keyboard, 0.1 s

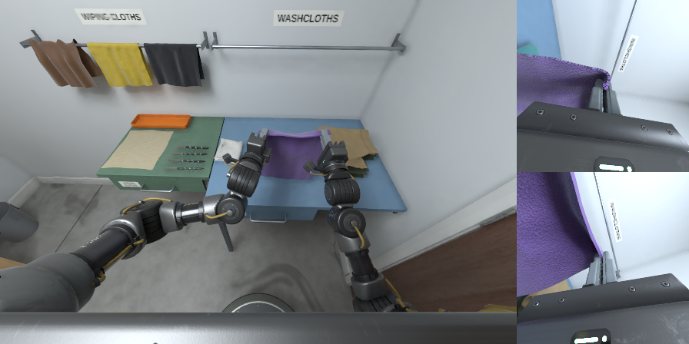R 216 396 492, -7 -19 98, 3 -98 -19, 3. L 22 400 502, 30 -1 95, 3 -100 -3, 4. Base. Head 0 50. Camera 1504, 0 77 64, 100 0 0

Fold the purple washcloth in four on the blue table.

R> a1 f1 s14 L> f2 s13 k1 e1 x4
